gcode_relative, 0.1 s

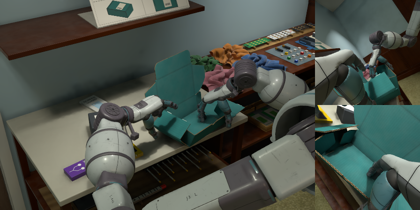R 687 -70 828, -7 -3 -100, 93 36 -8, 94, tips 21 0 154, 30 114 155, 6 116 155. L 694 177 924, 9 -62 -78, -11 77 -62, 74, tips 21 6 154, 21 -122 155, 8 -54 93. Base. Camera -287 881 1732, 70 -48 -52, -57 -82 -2

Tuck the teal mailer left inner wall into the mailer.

T1 G91 G1 X4.3 Y0.7 Z-0.7 A0.0 B0.0 C0.0 S96.6
T1 M100 (thumb) -0.1 2.1 -0.4
T1 M100 (middle) 0.9 -8.2 0.1
T2 G91 G1 X0.0 Y0.0 Z0.0 A0.0 B0.0 C0.0 S73.6
